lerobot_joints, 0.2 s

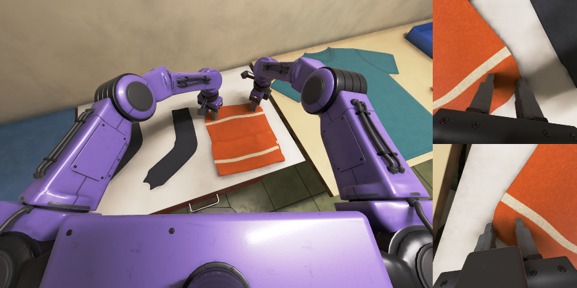R joints 96 0 13 45 0 -61 150, 640 -194 796, 1 0 -100, -84 54 -1, 35. L joints 94 -11 31 47 -21 -64 23, 591 17 796, 1 0 -100, 53 85 0, 36. Torso joints 766. Base. Camera 110 -1 1461, 44 -1 -90, -2 -100 0
{"right_j1.pos": 96.2, "right_j2.pos": 0.3, "right_j3.pos": 12.9, "right_j4.pos": 44.9, "right_j5.pos": 0.1, "right_j6.pos": -61.2, "right_j7.pos": 150.1, "right_grip.pos": 38, "left_j1.pos": 94.4, "left_j2.pos": -10.6, "left_j3.pos": 31.3, "left_j4.pos": 47.1, "left_j5.pos": -21.2, "left_j6.pos": -63.6, "left_j7.pos": 22.9, "left_grip.pos": 39, "t1.pos": 765.9, "forward.pos": 0.0, "left.pos": 0.0, "turn_left.pos": 0.0}

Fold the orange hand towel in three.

{"right_j1.pos": 96.5, "right_j2.pos": 0.1, "right_j3.pos": 12.7, "right_j4.pos": 46.1, "right_j5.pos": -0.1, "right_j6.pos": -60.1, "right_j7.pos": 150.1, "right_grip.pos": 27, "left_j1.pos": 93.6, "left_j2.pos": -11.2, "left_j3.pos": 31.3, "left_j4.pos": 46.2, "left_j5.pos": -20.9, "left_j6.pos": -64.2, "left_j7.pos": 23.1, "left_grip.pos": 28, "t1.pos": 765.4, "forward.pos": 0.1, "left.pos": 0.0, "turn_left.pos": 0.0}
